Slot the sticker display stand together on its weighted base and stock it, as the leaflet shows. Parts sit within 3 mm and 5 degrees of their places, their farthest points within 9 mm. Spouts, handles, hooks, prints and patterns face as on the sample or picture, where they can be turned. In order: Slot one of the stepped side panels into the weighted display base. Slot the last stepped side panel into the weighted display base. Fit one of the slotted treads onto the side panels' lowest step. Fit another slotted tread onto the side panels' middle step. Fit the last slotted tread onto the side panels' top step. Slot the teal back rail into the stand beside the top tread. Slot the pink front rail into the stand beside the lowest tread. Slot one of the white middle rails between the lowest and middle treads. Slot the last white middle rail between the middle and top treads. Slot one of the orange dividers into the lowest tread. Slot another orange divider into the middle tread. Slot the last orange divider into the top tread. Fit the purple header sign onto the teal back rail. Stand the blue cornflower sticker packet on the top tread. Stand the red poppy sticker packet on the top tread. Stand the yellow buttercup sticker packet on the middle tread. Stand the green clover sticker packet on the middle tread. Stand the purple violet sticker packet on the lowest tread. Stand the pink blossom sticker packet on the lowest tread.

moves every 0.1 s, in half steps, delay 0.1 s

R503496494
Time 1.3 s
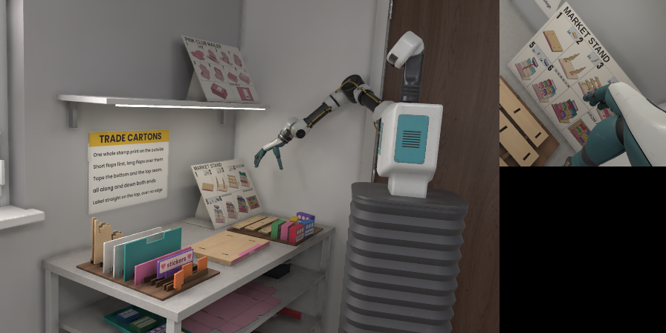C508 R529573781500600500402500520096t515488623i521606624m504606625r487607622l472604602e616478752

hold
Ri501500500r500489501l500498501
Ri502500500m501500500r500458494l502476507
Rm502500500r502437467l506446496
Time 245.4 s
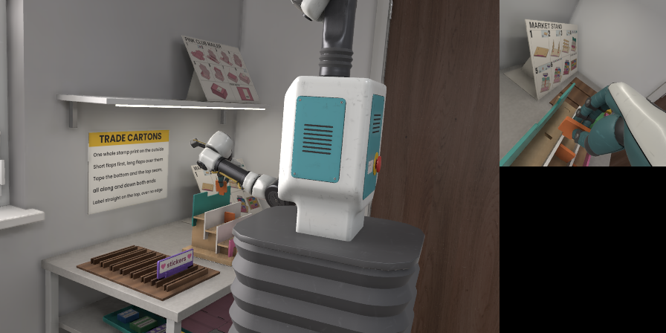C508 R482574670495595530535474590001t515538624i523554625m506553625r490543556l478541551e532562579

R495546526
R487556514
R484550507
R487536504
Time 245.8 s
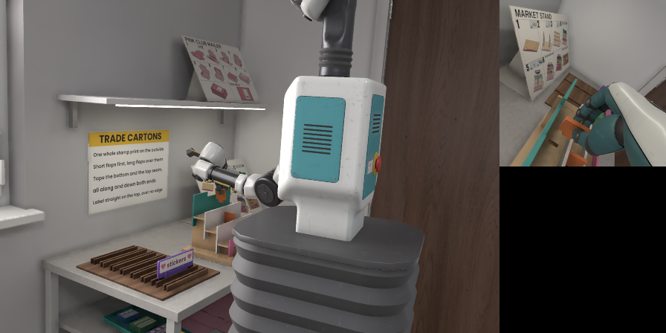C508 R480585676498595532543472586001t515538624i523554625m506553625r490543556l478541551e524558579

R492516501
hold
hold
hold
hold
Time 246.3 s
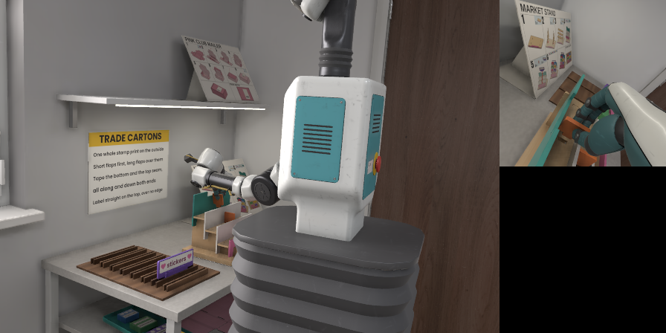C508 R479589677498595532543472586001t515538624i523554625m506553625r490543556l478541551e522557578

hold
R505494497500502500500
hold
Rt500514495m499491495
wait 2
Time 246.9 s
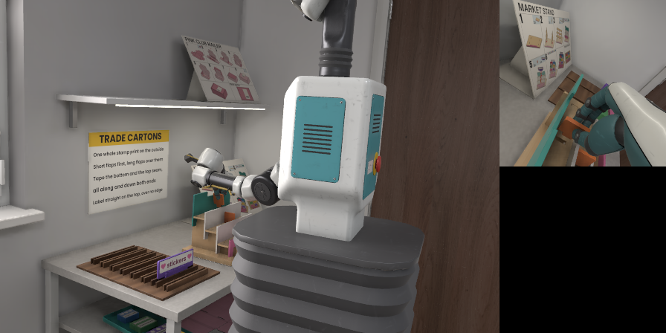C508 R479588677498595532544472585001t515538624i523554625m506553625r490543556l478541551e522557578

R498500498502498498500
R496504497
R496512497502498500500
R498512498
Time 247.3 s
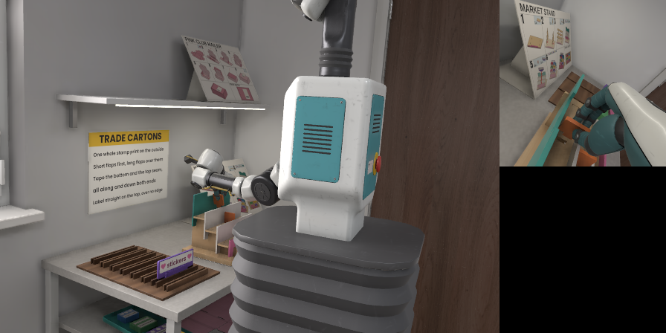C508 R479589677499594533543471586001t515537624i523554625m505553625r490543556l478541551e522557578

R501510496
R501504496
R499500494
R497500491
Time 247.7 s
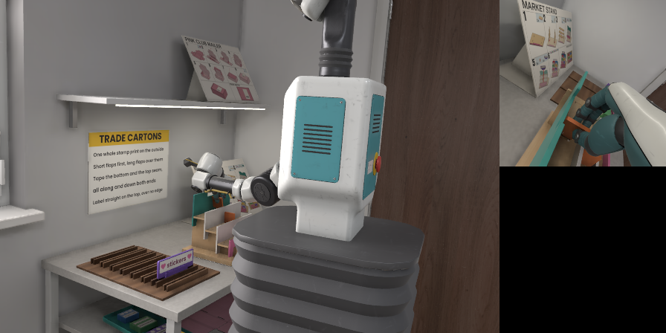C508 R478592677498594533543471586001t515537624i523554625m505553625r490543556l478541551e522557578

R497498491
R499498494498500500500
R502496498491500504500
R505496505484500511500
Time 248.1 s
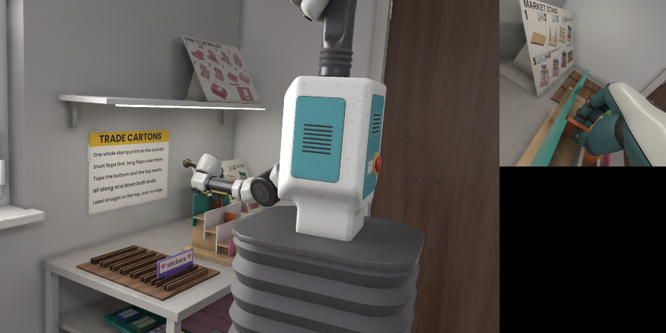C508 R478593676498594533542471586001t515537624i523554625m505553625r490543556l478541551e521558577

R508496510479500513500
R510498510480500511500
R509500508482500511500
R507500505486500510500
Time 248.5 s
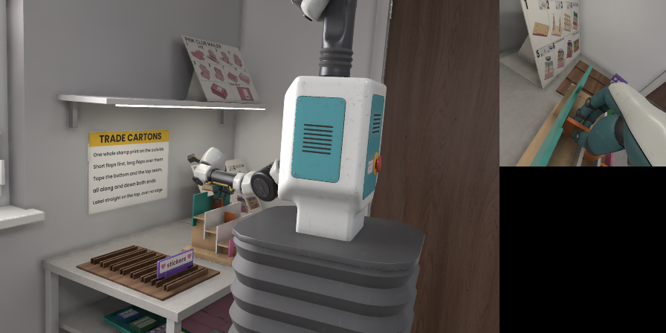C508 R479593678491598520544485589001t515537624i523554625m505553625r490543556l478541551e521554581

R506498503491500504500
hold
hold
hold
